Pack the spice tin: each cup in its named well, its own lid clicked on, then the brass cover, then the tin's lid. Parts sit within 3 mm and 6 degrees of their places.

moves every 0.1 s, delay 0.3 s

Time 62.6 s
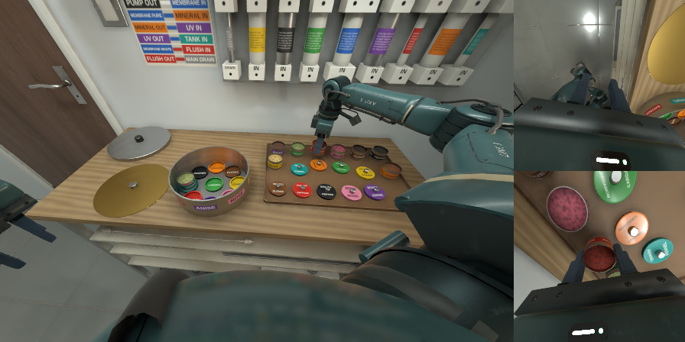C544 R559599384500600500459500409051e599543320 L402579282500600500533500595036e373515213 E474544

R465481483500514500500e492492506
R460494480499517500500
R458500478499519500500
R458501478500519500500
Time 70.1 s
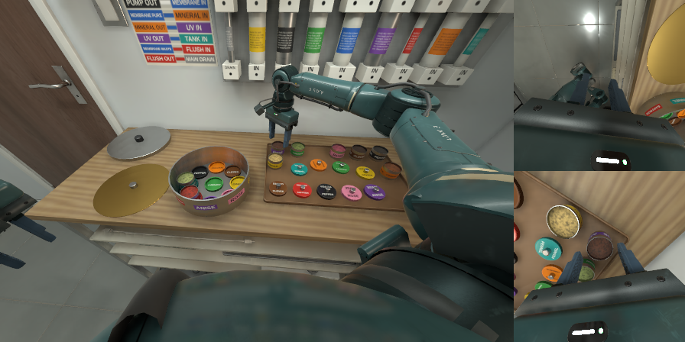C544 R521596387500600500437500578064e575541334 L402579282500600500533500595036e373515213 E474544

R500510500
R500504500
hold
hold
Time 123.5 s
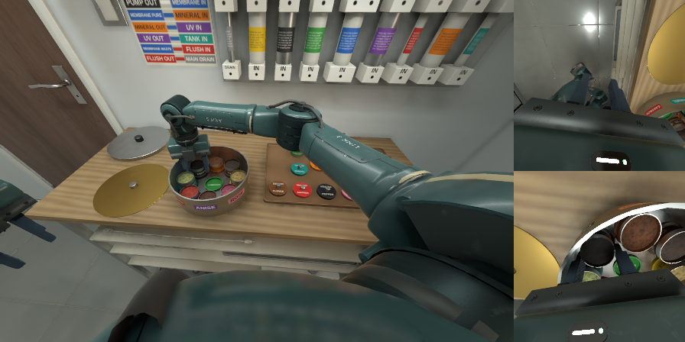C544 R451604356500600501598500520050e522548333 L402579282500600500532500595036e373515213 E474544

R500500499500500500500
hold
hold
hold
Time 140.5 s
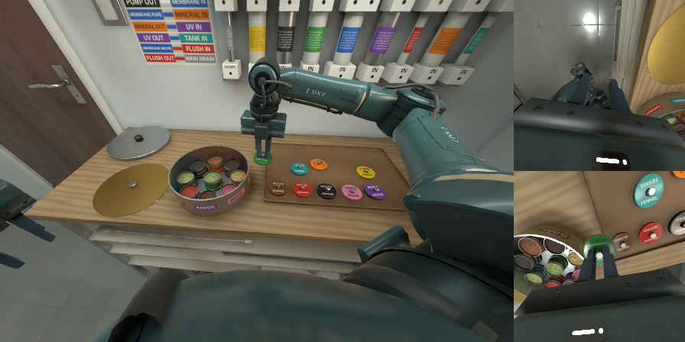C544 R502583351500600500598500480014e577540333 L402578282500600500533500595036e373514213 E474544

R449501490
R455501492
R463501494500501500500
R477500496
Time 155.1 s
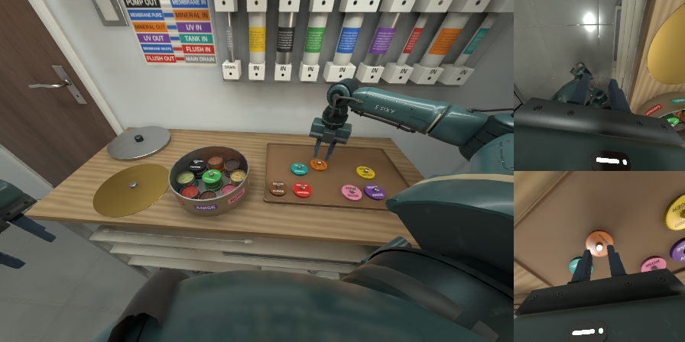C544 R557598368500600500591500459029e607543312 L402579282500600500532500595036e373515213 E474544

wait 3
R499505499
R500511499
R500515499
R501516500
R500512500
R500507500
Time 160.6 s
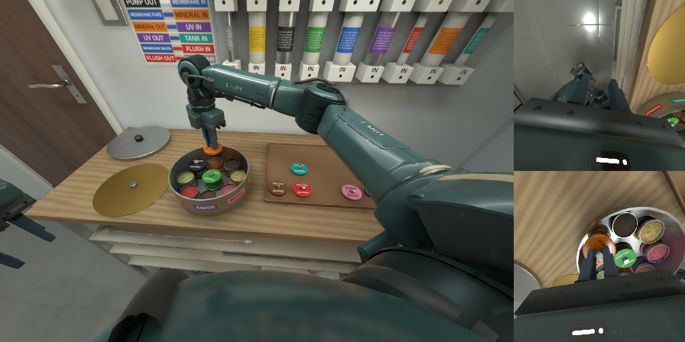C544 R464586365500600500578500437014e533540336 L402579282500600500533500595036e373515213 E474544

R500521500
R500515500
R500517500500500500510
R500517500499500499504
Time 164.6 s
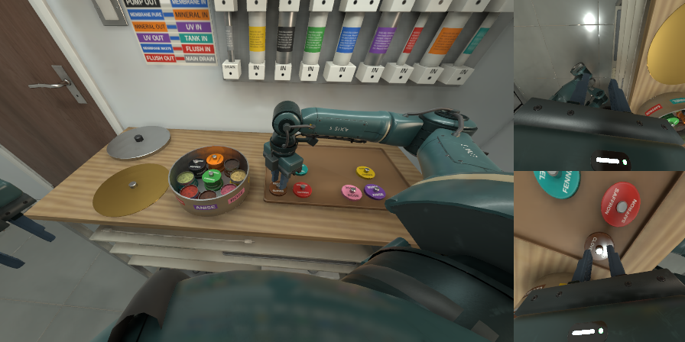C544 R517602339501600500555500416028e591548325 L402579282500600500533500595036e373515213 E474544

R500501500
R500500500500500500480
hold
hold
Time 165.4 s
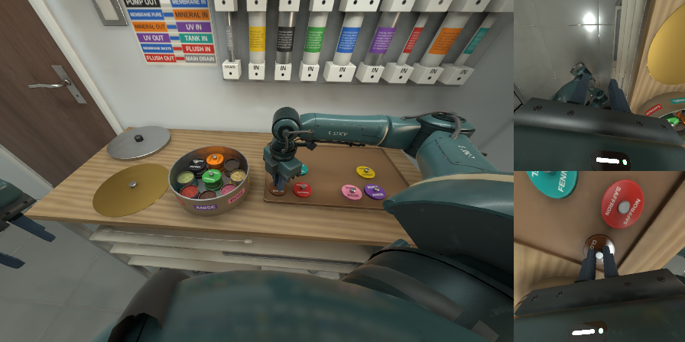C544 R517605339501600500555500416014e591549325 L402579282500600500533500595036e373515213 E474544

hold
R500492500500502500500
R500482500500503500500
R497468501500504500500
R492459504500506500500
R481458510500507500500e480485513
R469466516500507500500e467485518
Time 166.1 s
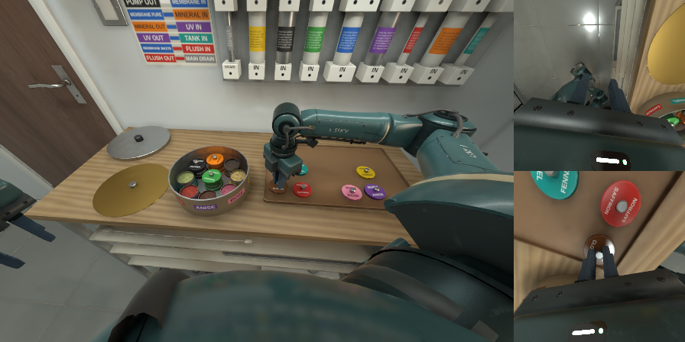C544 R517601339501600500553500415014e591548325 L402579282500600500533500595036e373515213 E474544

R459481521500507500500e458493519
R454494524500507500500e451497518
R453501525500508500500
R453503525500508501500
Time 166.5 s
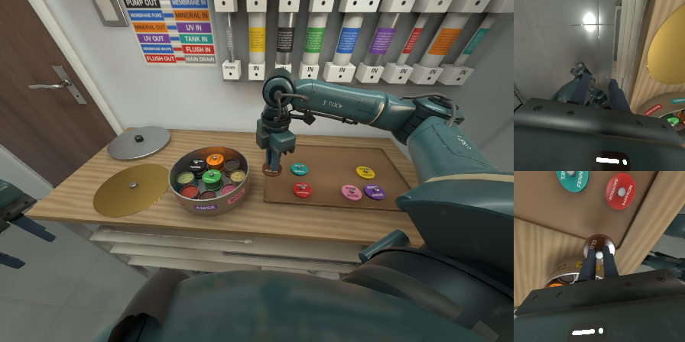C544 R509585344500600500544500410014e582543331 L402579282500600500533500595036e373515213 E474544

R459503522501506501500
R467503518501505500500
R479502512
R489502506501501501500
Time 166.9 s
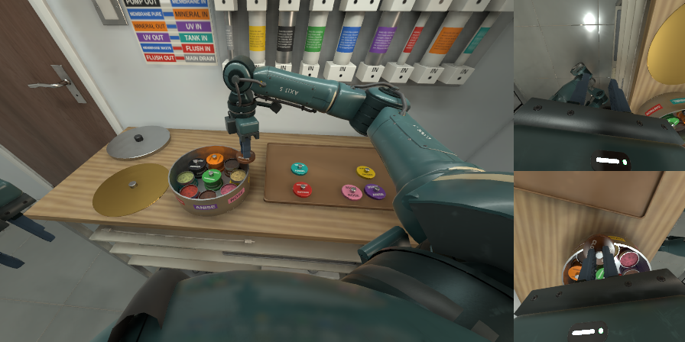C544 R489583354501600499534499406014e561541337 L402578282500600500532500595036e373514213 E474544

R496501503
hold
R500500500
hold
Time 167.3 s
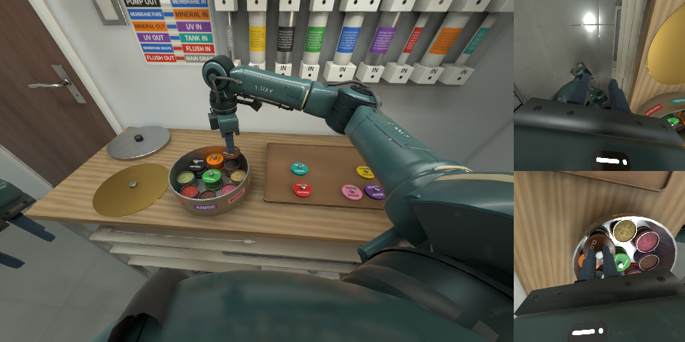C544 R479584359500600500529499404014e550541338 L402578282500600500533500595036e373514213 E474544

R500502500
R500509500
R501517500
R501524500
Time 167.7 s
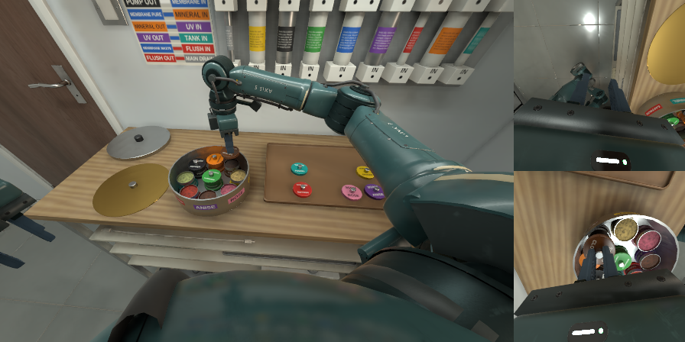C544 R479584360500600500529500404014e550541338 L402578282500600500533500595036e373514213 E474544

R500527500
R500525500
R500521500
R500515500
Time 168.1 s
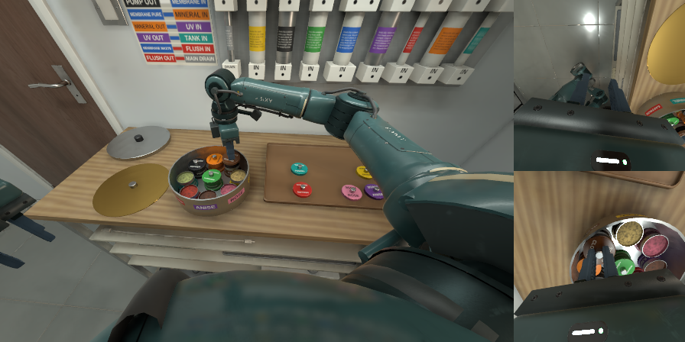C544 R479592360500600500529500404014e551544338 L402578282500600500533500595036e373515213 E474544

R501516500500501499510
R501517500499500499504
hold
hold
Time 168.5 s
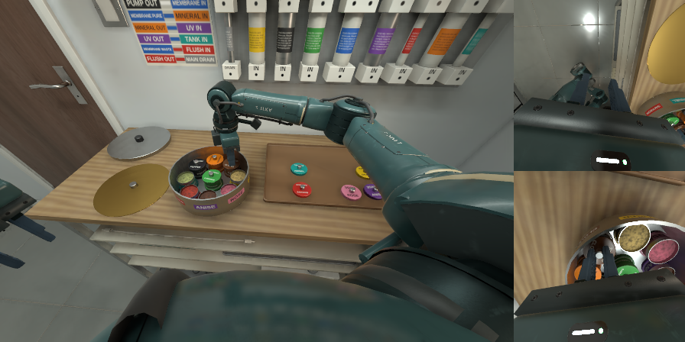C544 R479597360499600501529501404015e551547338 L402578282500600500533500595036e373515213 E474544

hold
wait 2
R501508498
R502498498
R504479498
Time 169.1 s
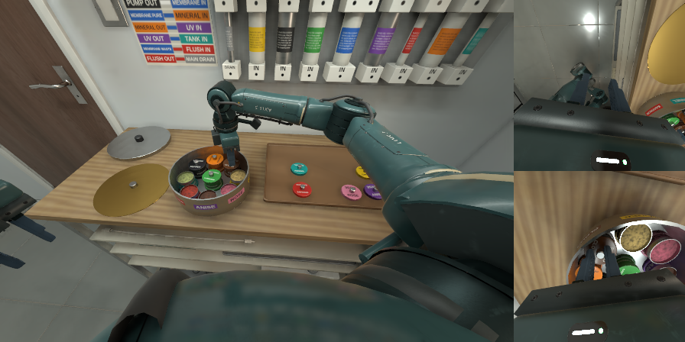C544 R479597361499600501529501404019e551547338 L402578282500600500533500595036e373515213 E474544

R509461499
R525465499500502500500
R543480499500504500510
R553493500500504500500
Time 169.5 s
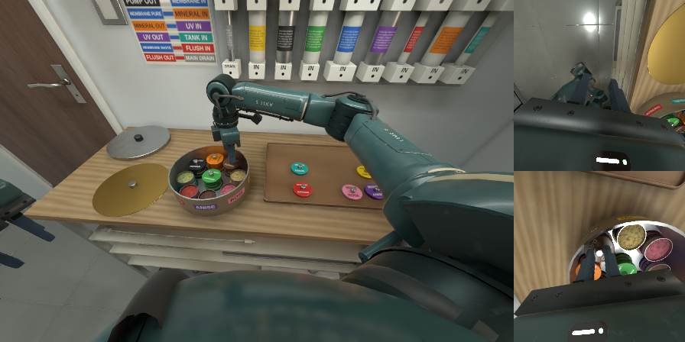C544 R480591360500600500529500404018e551545338 L402578282500600500533500595036e373514212 E474544

R554500499500504500500
R554504499499504500500
R554506499499504500500
R554507499500505499500
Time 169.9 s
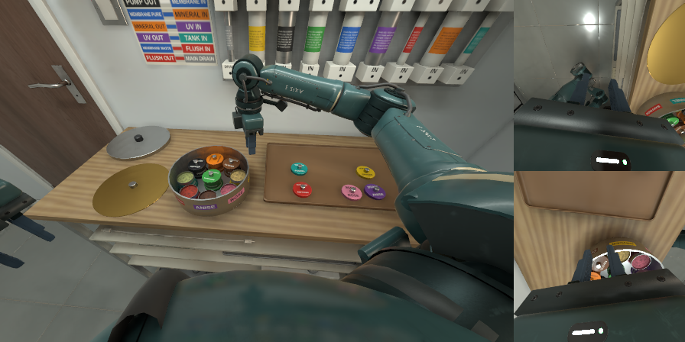C544 R499584359500600500525500403028e566542336 L402578282500600500533500595036e373514213 E474544

R554508499500505499500
R553509499500504500500
R554509499499504500500
R554508499499504500500
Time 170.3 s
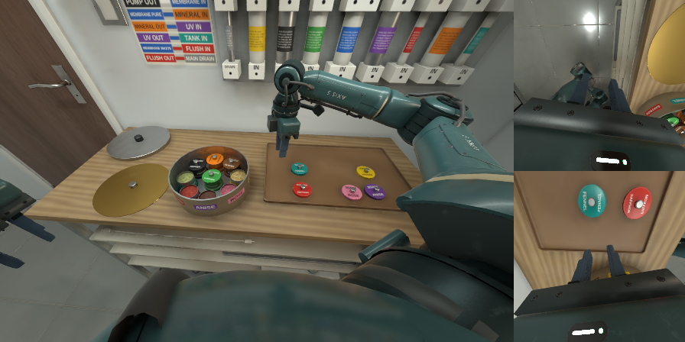C544 R522586359500600500518500402028e587543328 L402578282500600500533500595036e373515213 E474544

R553508500500504500500
R553509499500504499500
R554509499500505499500
R554508499500505500500
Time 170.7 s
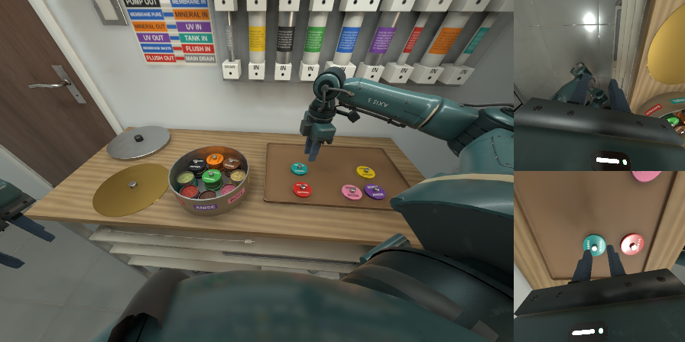C544 R546590358500600500512500401028e604543315 L402578282500600500533500595036e373515212 E474544

R554508499500504500500
R554509499500504500500
R552509499500504500500
R546507500500504500500
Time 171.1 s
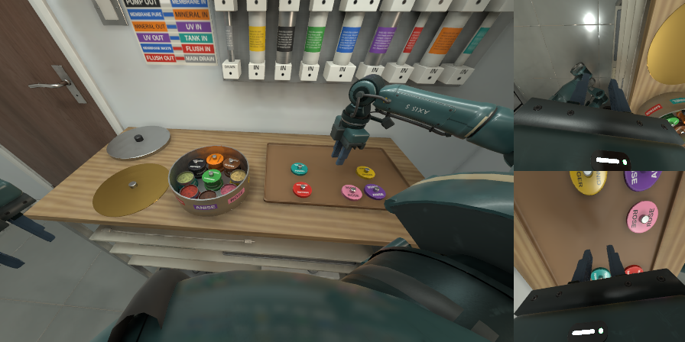C544 R569593358500600500505500400028e615540301 L402578282500600500533500595036e373515213 E474544

R537505500500503500500
R523504500
R513502499500501499500
R505501500
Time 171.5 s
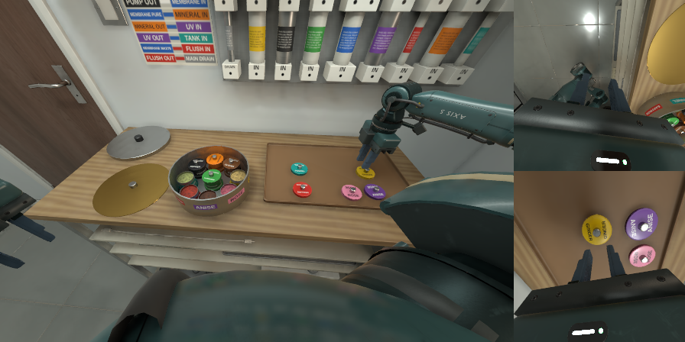C544 R590597358499600500499500400028e621537290 L402578282500600500532500595036e373515213 E474544

hold
hold
hold
R499505499
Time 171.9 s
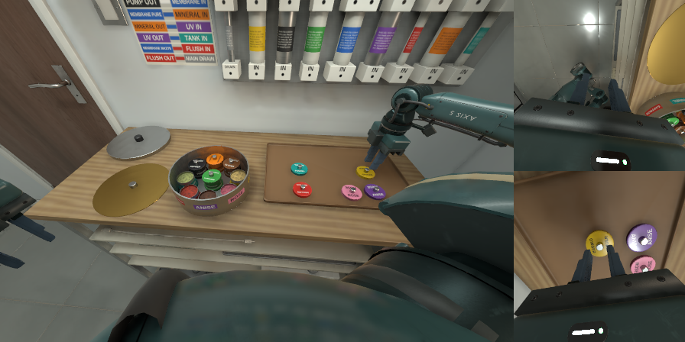C544 R595597357500600500498500400028e622536287 L402578282500600500532500595036e373514213 E474544

R499510499
R500514499
R500516500
R500513500
R500507501
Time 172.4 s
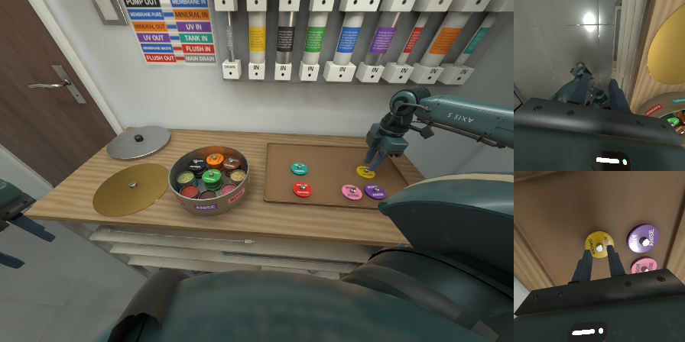C544 R595600357500600500498500400028e622536288 L402578282500600500533500595036e373514213 E474544

hold
hold
R499500499500500500480
hold
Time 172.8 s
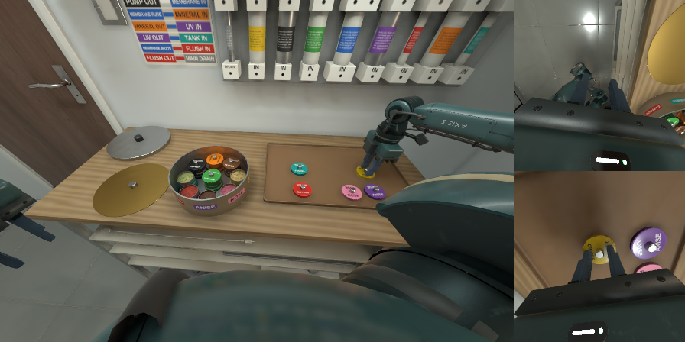C544 R595605357500600500498500400028e622536288 L402578282500600500533500595036e373514213 E474544

R500500500
hold
hold
hold
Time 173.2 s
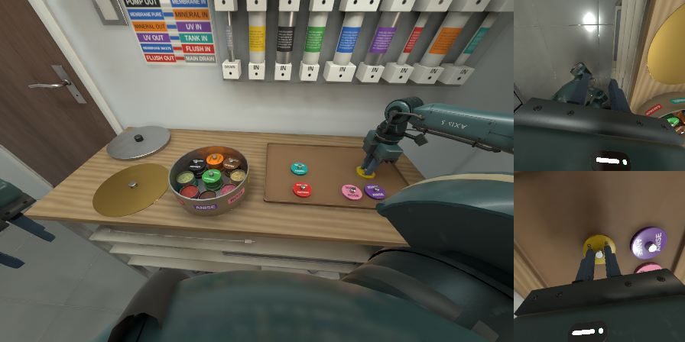C544 R595605357500600500498500400015e622536288 L402578282500600500533500595036e373514213 E474544

R500492500
R500483500500501500500
R497469499
R492459499500502500500
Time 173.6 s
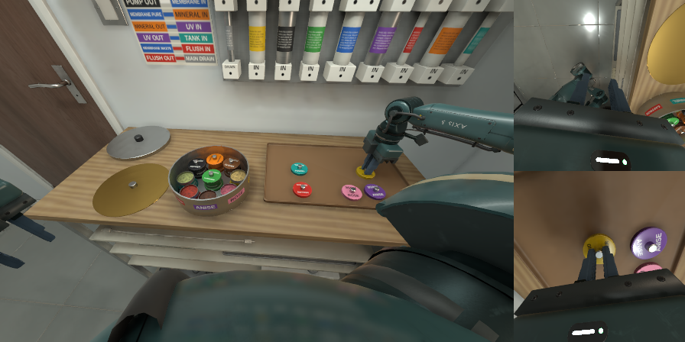C544 R595605357500600500498500400014e622536288 L402578282500600500533500595036e373514213 E474544

R481458498500502500500
R468465496499502500500
R457478495499503500500
R451490495500503500500
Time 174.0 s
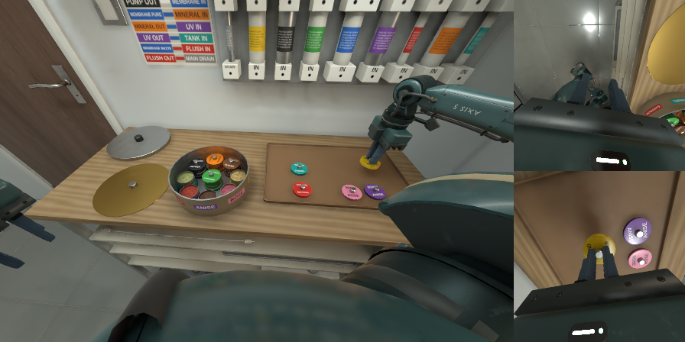C544 R593590357500600500496500400014e622535287 L402578282500600500532500595036e373514213 E474544

R448498494500502500500
R447501494500502500500
R448502495500502500500e482504529 Le500500501
R448501495500503501500
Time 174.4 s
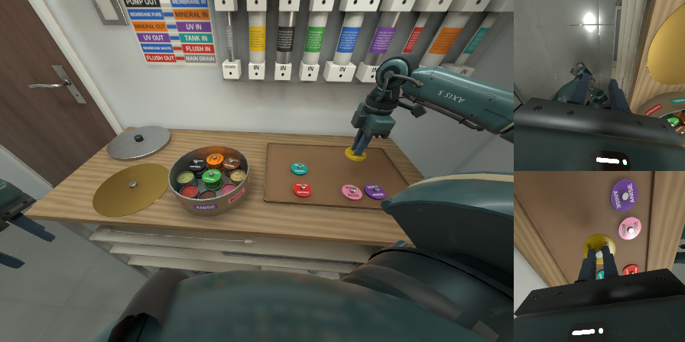C544 R573582355500600500492500400014e619537294 L402578282500600500533500595036e373514213 E474544

R448500495500503501500
R448502494499502500500
R448502495500502500500
R448501494500502500500
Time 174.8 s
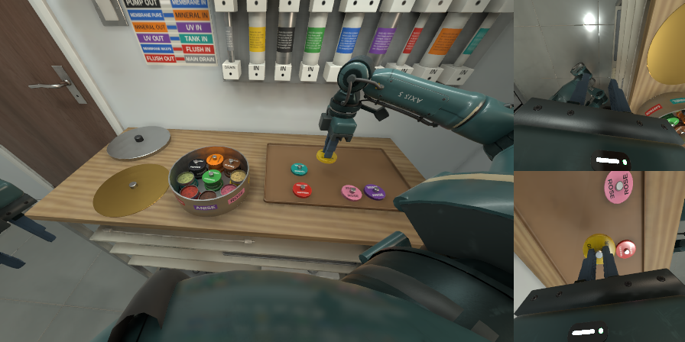C544 R551583352500600500488500401014e612540307 L402579282500600500533500595036e373515213 E474544

R448501494500502501500
R448501495500503501500
R448501495500503500500
R448501494500502500500
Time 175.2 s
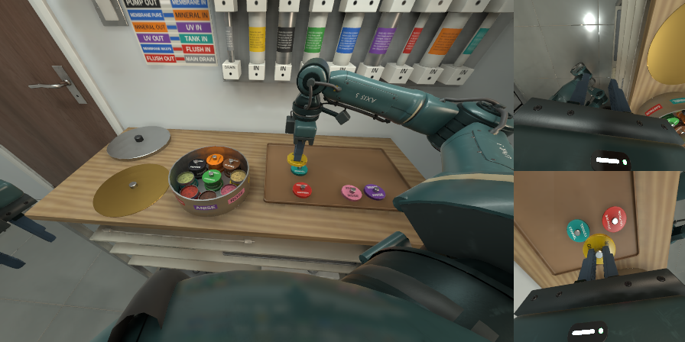C544 R528583350501600499485499401014e598543321 L402579282500600500533500595036e373515213 E474544

R448501494500502500500e456499518
R450501494501502501500e454496515
R456501495501502501500
R465501496
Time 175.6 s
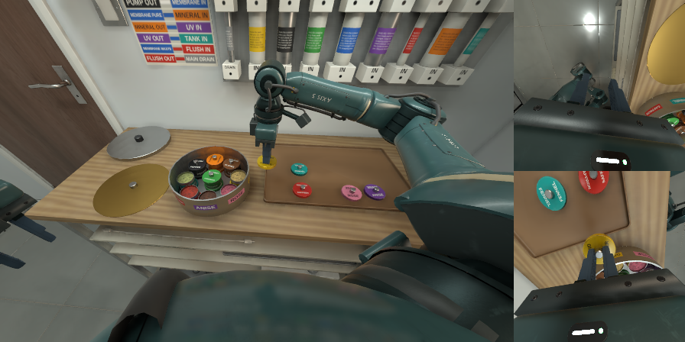C544 R505584347501600499482499402014e579544332 L402579282500600500533500595036e373515213 E474544

R477500498500501500500
R488500499
hold
hold
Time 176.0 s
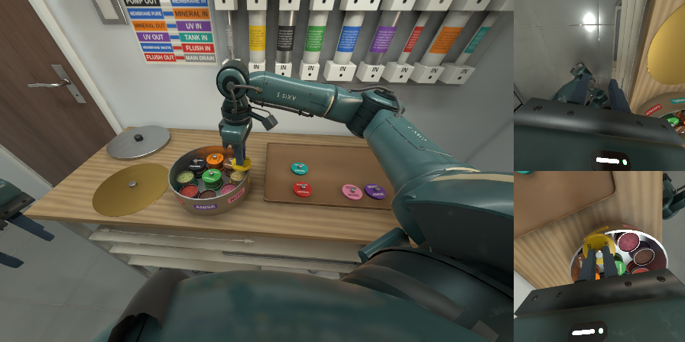C544 R487584345500600500479500402014e562543337 L402578282500600500533500595036e373515213 E474544

R500500500
hold
R500502500
R500509500
R500517501
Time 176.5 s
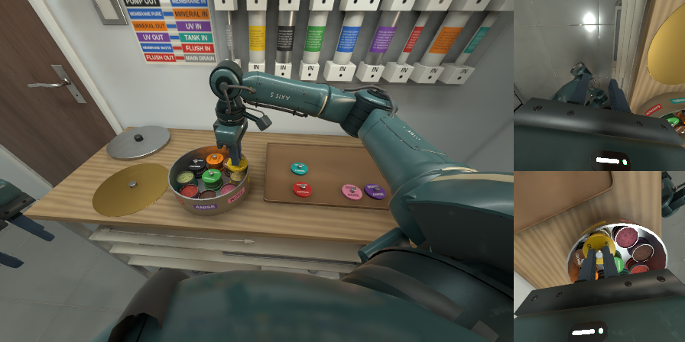C544 R486584345500600500479500402014e559543337 L402578282500600500533500595036e373515213 E474544

R500524501
R500527501
R500525500
R500521500
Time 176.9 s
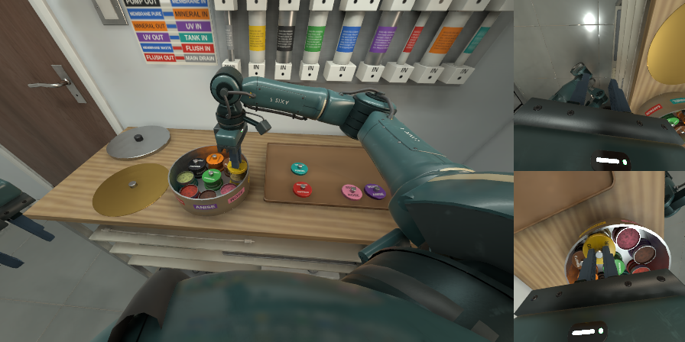C544 R485587345500600500479500402014e559544337 L402578282500600500533500595036e373515213 E474544

R500515500
R500517500500500500510
R500517500499500500504
hold
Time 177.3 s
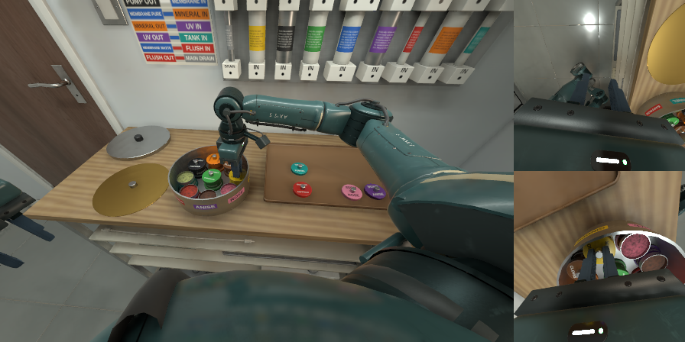C544 R485596346500600500479500402014e559549337 L402578282500600500533500595036e373515213 E474544

hold
R500517499499500499500
hold
hold
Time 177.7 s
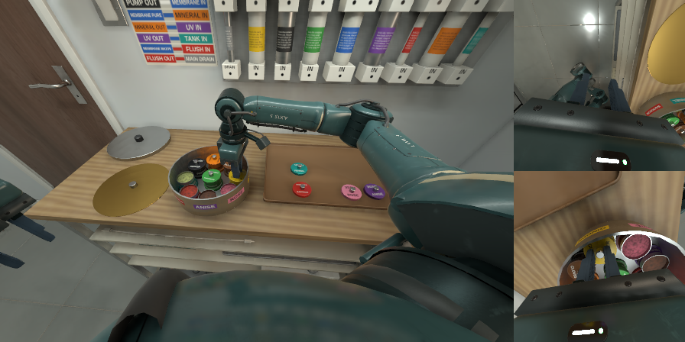C544 R485597347499600501478500402018e560549337 L402578282500600500533500595036e373515213 E474544

R500509498
R500499498
R502480498
R507462498
R524464497500502500500
R541480495500504500510
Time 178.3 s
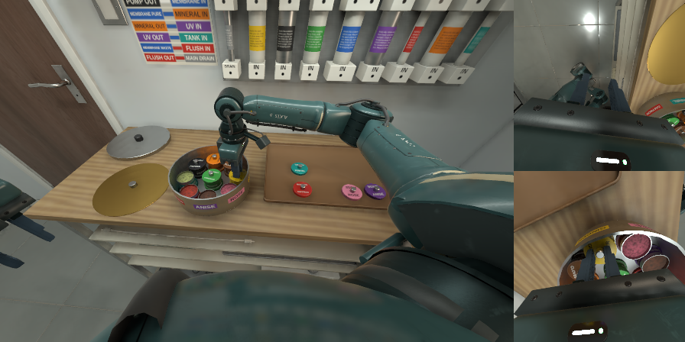C544 R486596346500600500478500402018e560549337 L402578281500600500532500595036e373515212 E474544

R550493495500505500500
R552501494500505500500
R553506494499504500500
R553509494499504500500
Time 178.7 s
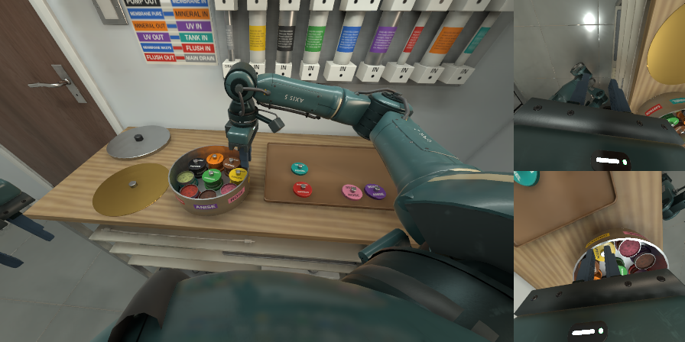C544 R495584344500600500476500403019e569543335 L402578282500600500533500595036e373515212 E474544

R552510494500505500500
R552511494500505499500
R552511494500505499500
R551511494500505500500
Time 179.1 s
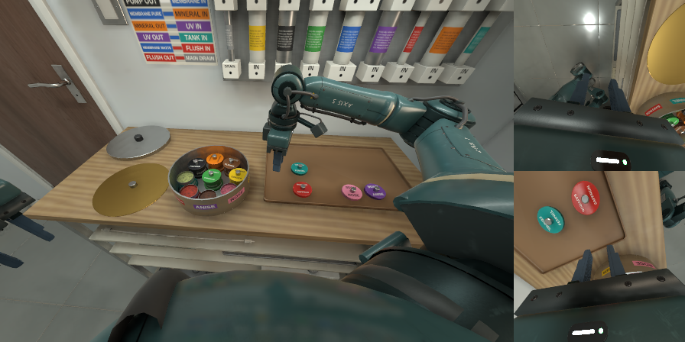C544 R518585342499600500469499405028e591544326 L402578282500600500533500595036e373515212 E474544

R552511494500505500500
R552511494499505500500
R552511494499505500500
R550511494500505499500
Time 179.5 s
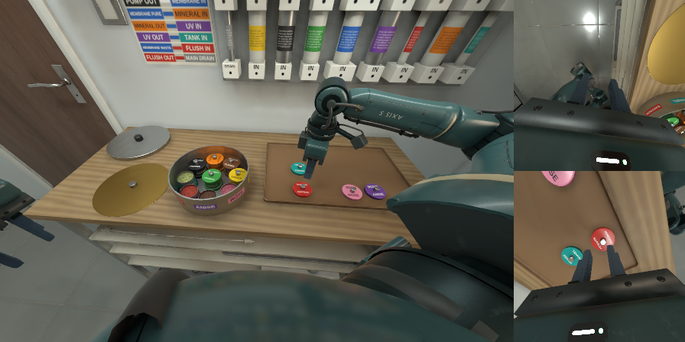C544 R541590339500600500462500408028e610542309 L402578282500600500533500595036e373515212 E474544

R545509495500504499500
R536507496500503500500
R523505498500502500500
R512503499
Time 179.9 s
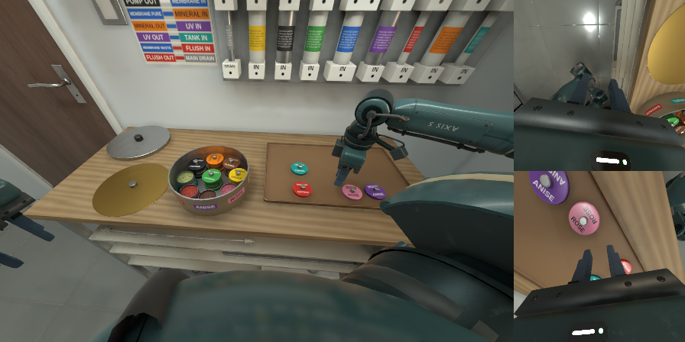C544 R563595336500600500455500411028e621536289 L402578282500600500532500595036e373515212 E474544

hold
hold
R500500500
hold
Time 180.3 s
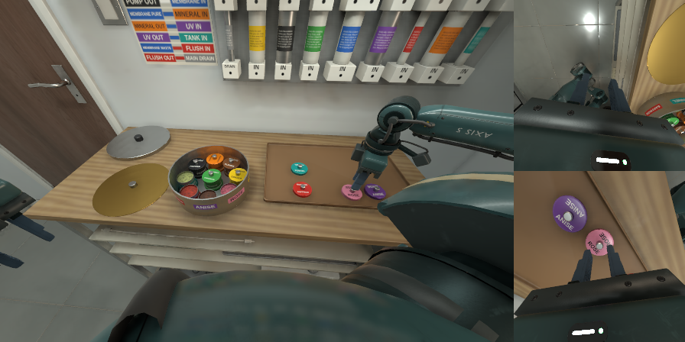C544 R574597335500600500452500412028e624533280 L402578282500600500532500595036e373515213 E474544

R500501500
R499505499
R498510499
R499514499
R500516500
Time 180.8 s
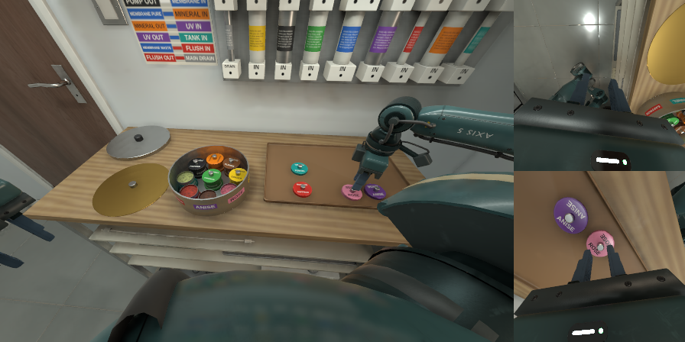C544 R575597335500600500452500412028e624533280 L402578282500600500533500595036e373515213 E474544

R500512500
R500507500
hold
hold
